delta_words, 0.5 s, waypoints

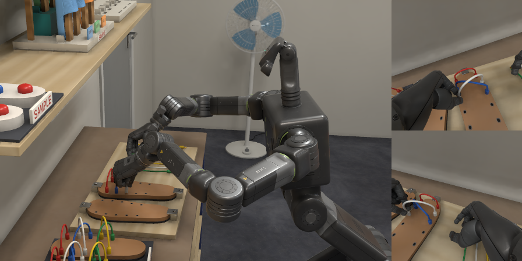R -182 826 1795, -5 88 -47, -99 0 10, 10, tips 15 29 124, 15 65 126, 6 43 74, -10 40 66, -21 39 59. L -200 836 1628, -2 94 35, 100 1 4, 0, tips 15 -38 126, 16 -55 127, 6 -43 74, -10 -40 66, -21 -39 60. Base. Camera 911, 1 37 93, 100 -3 0

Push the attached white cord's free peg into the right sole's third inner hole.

R right 0 open 1t499500500i500500499m500500500r500500500l500500499 L down 13 near 2 tipright 1t503470487i506529487m500500496r500500496l501499496 B500500500
